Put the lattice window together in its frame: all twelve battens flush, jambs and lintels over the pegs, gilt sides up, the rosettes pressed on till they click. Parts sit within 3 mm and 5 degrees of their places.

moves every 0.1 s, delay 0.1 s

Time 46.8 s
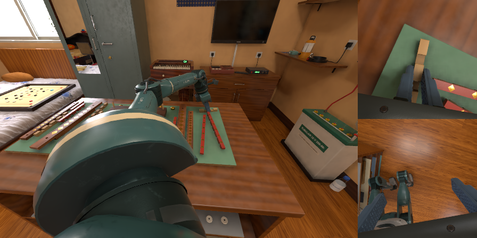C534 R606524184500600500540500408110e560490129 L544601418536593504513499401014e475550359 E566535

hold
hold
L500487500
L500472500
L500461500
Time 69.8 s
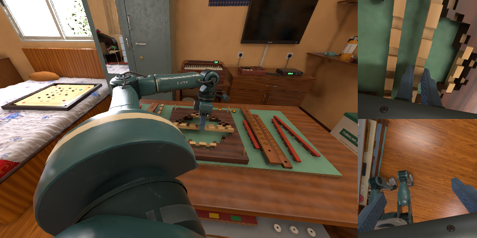C534 R606524184500600500540500408110e560490129 L526594368494598483489482402013e458543356 E566535

L501505501
L502502501500499500500
L501502500
L500502500
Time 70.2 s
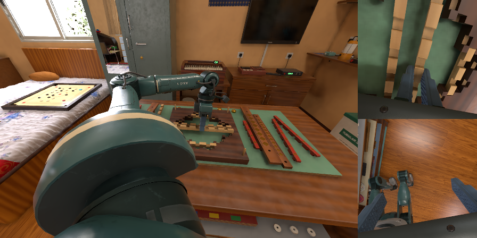C534 R606524184500600500540500408110e560490129 L526595368494598483489482402013e458543356 E566535

L500502501501500500500
L500501501503500500500
L499503501506500499500
L499504500509500498500
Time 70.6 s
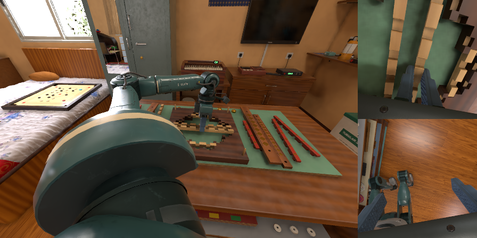C534 R606524184500600500540500408110e560490129 L526596368494599485489484402013e458543356 E566535

L499505500509500498500
L499506500507500499500
L499506500505500500500
L499506500504500500500
